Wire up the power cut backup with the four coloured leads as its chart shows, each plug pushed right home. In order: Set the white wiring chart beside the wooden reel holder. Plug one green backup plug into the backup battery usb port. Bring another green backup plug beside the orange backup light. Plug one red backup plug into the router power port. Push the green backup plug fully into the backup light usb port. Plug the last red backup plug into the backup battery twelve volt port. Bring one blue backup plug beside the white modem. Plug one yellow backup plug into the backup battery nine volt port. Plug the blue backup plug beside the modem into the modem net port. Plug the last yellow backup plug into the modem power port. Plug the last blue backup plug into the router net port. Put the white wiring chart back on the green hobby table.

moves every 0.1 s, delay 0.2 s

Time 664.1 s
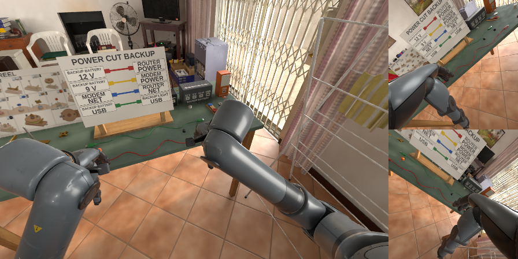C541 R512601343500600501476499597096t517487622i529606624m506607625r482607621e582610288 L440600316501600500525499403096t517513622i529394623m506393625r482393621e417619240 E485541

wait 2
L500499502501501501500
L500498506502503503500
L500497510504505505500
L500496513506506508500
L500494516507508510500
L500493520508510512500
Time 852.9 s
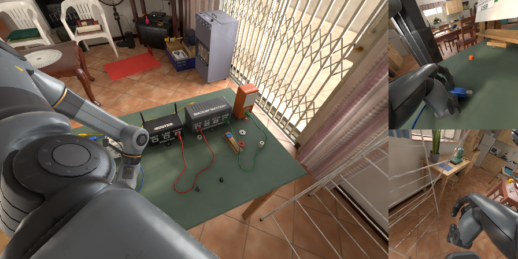C550 R611582266519596522549510414007t517530607i525563609m506544575r487540567e620526199 L436654304464592486487510599010t518472606i526435609m506456575r487460566e412540322 E535550

Lt499497501i500505499
Li500505500
Lt499498501i500505500
Lt499498501i500505500
Lt499498500i500504498
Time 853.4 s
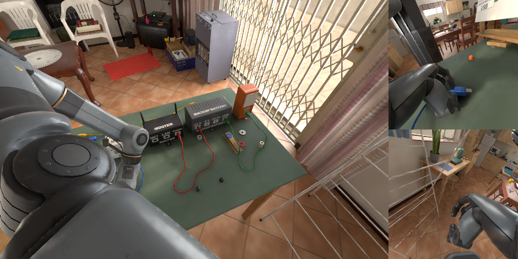C550 R611582266519596522549510414007t517530607i525563609m506544575r487540567e620526199 L436654304464592486487510599003t519469606i525443609m506456575r487460566e412540322 E535550

Lt500488496i499512492m500500497r500500498
Lt502480490i499518485r500500497
Lt503478489i499520484m500500497
L499504499t503476488i498522484m500500497r500500497
Lm500500497r500500497
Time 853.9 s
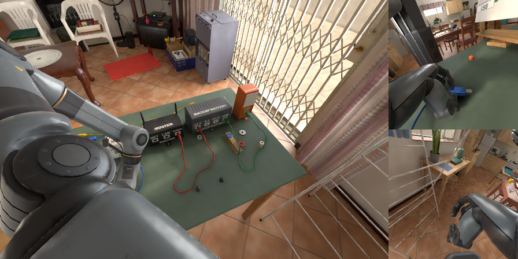C550 R611582266519596522549510414007t517530607i525563609m506544575r487540567e621526199 L436654304464592485487510599002t517468606i525444609m506456572r487460564e412540322 E535550

Lm500500497r500500497
Lt505477488i498522483m500500497r500500497
L499501499502501498500
L499497499506501495500t505476488i498523482m500500497r500499497
L499496499511501493500t505479489i498519486m500500497
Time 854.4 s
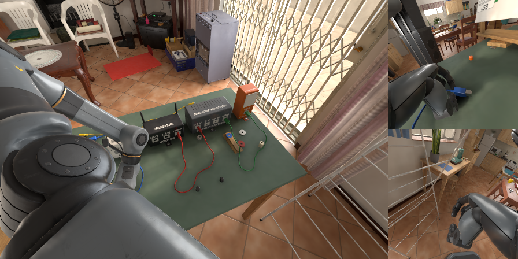C550 R611582266519596522549510414007t517530607i525563609m506544575r487540567e620526199 L436654304465593487487509599000t516464605i524449607m506456567r487460559e411540321 E535550

L500495498514502492500t504484493i499515490m500500497r500499498
L500495498515502492500t504488495i499512493m500500497r500499498
L500496499515501492500t503491497i499509495m500499498
L501497500515501492500i499510494r500499499
L501498500515502492500r500499500
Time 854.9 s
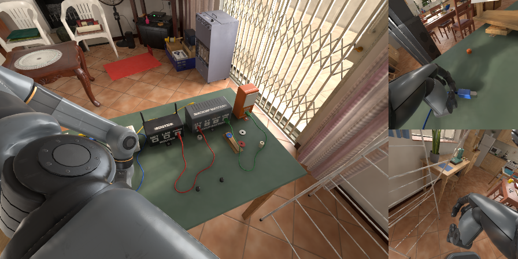C550 R611582266520596522549510414007t517530607i525563609m506544575r487540567e621526199 L436652305478597511489487598000t516462606i524450608m506455563r487458556e404530309 E535550

L501499500515502492500t503490495i499511493m500500501e490488472
L500499500515501492500t503489495
L501499501516501492500
L500500500516502492500
L501500501515502492500e501488486
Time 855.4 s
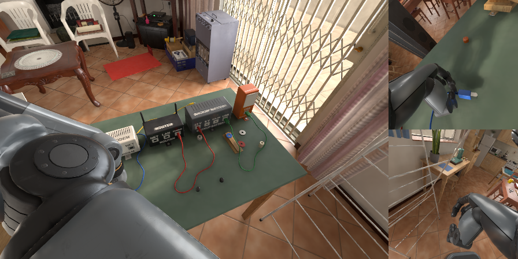C550 R611582266520596522549510414007t517530607i525563609m506544575r487540567e621526199 L437651306493592539487461591000t516462607i524451609m506455563r486457556e399523295 E535550

L501501501515501493500t503487494i499512491
L500502500516501493500t503488495i499511492
L501503499514501493500t503488494i499512491
L501502499508501496500i499512492
Lt504487493i499512491
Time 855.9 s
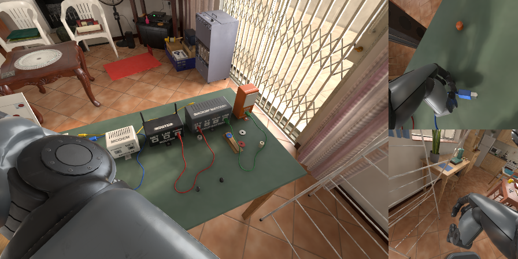C550 R611582266519596522549510414007t517530607i525563609m506544575r487540567e621526199 L437651307506577563482439577000t516462608i524451609m506455563r486457556e399519288 E535550

Lt504484491i499514489
Lt505481490i499515487
L499501501502500499500t505481489i499516486
L498501500508500496500t504488493i500507492m500501503r500501503
L498501498512500493500t502501500i501493498m500500506r500502507
